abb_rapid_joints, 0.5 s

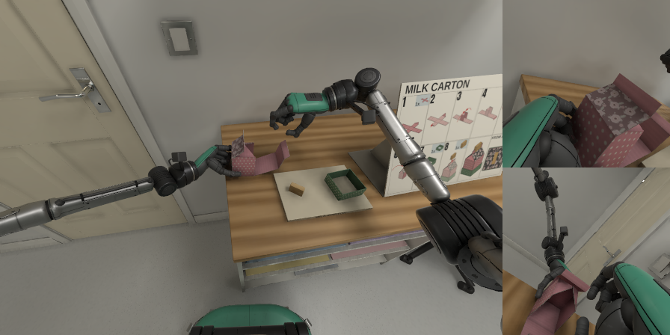R joints 54 30 -27 78 105 -84 -67, 546 -95 141, 4 49 -87, -5 87 49, 14, tips 18 26 106, 17 68 108, 6 43 74, -10 40 66, -22 40 59. L joints 65 51 -89 97 61 8 72, 538 26 30, 2 -92 -40, -99 5 -16, 45, tips 15 -7 124, 15 -91 126, 7 -43 70, -10 -41 62, -21 -40 56. Torso joints 240. Base. Head -2 41. Camera 140 -2 450, 67 -2 -74, -3 -100 0
T_ROB_R: MoveAbsJ [54.2,30.2,-26.8,78.5,104.7,-83.7,-66.7], vmax, fine, tool0;
T_ROB_R: g_MoveTo 14.4;
T_ROB_R: Set_thumb [17.7,26.0,106.2];
T_ROB_R: Set_index [17.1,67.7,108.2];
T_ROB_R: Set_middle [6.0,43.3,73.8];
T_ROB_R: Set_ring [-10.0,40.0,65.9];
T_ROB_R: Set_little [-21.7,39.6,59.4];
T_ROB_L: MoveAbsJ [64.7,51.3,-88.9,97.4,60.6,7.9,72.5], vmax, fine, tool0;
T_ROB_L: g_MoveTo 44.9;
T_ROB_L: Set_thumb [15.3,-7.1,123.7];
T_ROB_L: Set_index [15.3,-90.6,126.1];
T_ROB_L: Set_middle [6.6,-43.4,69.8];
T_ROB_L: Set_ring [-10.2,-40.7,61.7];
T_ROB_L: Set_little [-21.3,-40.0,55.8];
Set_torso [240.2];
Set_base [0.0,0.0,0.0];
Set_head [-1.7,40.6];

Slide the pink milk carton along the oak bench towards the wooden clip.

T_ROB_R: MoveAbsJ [54.4,30.9,-27.0,80.4,104.1,-83.5,-65.3], vmax, fine, tool0;
T_ROB_R: g_MoveTo 14.6;
T_ROB_R: Set_index [16.9,67.5,108.1];
T_ROB_R: Set_middle [5.9,43.5,73.8];
T_ROB_R: Set_ring [-9.9,40.1,65.4];
T_ROB_R: Set_little [-21.6,39.6,59.4];
T_ROB_L: MoveAbsJ [63.2,51.8,-87.0,98.6,61.1,7.0,70.9], vmax, fine, tool0;
T_ROB_L: g_MoveTo 43.6;
T_ROB_L: Set_thumb [15.3,-8.2,123.8];
T_ROB_L: Set_index [15.4,-90.5,126.3];
T_ROB_L: Set_middle [6.6,-43.4,70.6];
T_ROB_L: Set_ring [-10.3,-40.7,61.5];
T_ROB_L: Set_little [-21.5,-40.2,55.8];
Set_base [-8.4,-0.9,0.0];
Set_head [-1.9,40.6];
